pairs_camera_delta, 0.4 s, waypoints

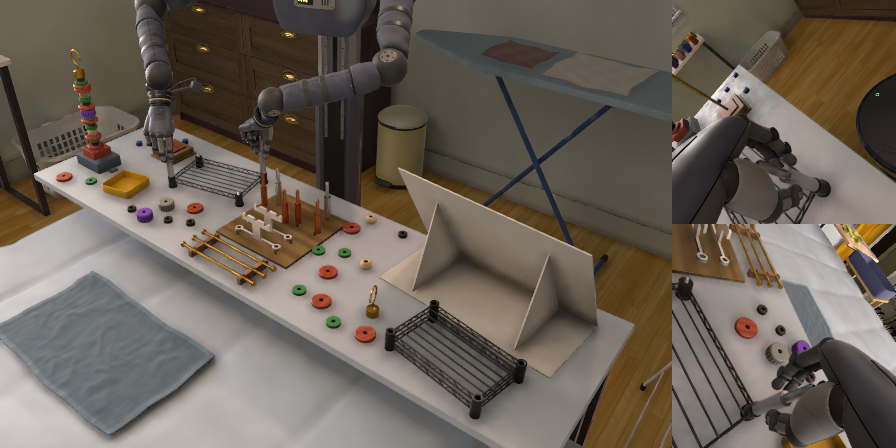R -470 -194 1836, 0 82 57, 7 57 -82, 21, tips 15 29 125, 24 64 125, 6 66 126, -10 42 59, -22 41 53. L -211 -204 1851, -1 83 56, 56 47 -68, 20, tips 16 -29 124, 24 -64 125, 6 -64 125, -10 -43 56, -22 -42 52. Base. Camera 982, 0 -82 -57

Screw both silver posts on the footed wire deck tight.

R: position x=-2 y=-1 z=-1 rotation rx=+0.2 ry=-23.3 rz=-15.8 grip=+2 thumb thumb_x=+0 thumb_y=-1 thumb_z=+0 index index_x=+0 index_y=+1 index_z=+0 middle middle_x=+0 middle_y=+1 middle_z=+0 ring ring_x=+0 ring_y=-2 ring_z=+4 little little_x=+1 little_y=-2 little_z=+5 | L: position x=+1 y=-1 z=-1 rotation rx=+0.5 ry=-23.2 rz=-15.9 grip=+2 thumb thumb_x=+0 thumb_y=+1 thumb_z=+0 index index_x=+0 index_y=-1 index_z=+0 middle middle_x=+0 middle_y=+0 middle_z=+0 ring ring_x=+0 ring_y=+2 ring_z=+8 little little_x=+2 little_y=+3 little_z=+5 | base forward=+0 left=+0 turn_left=+0.0
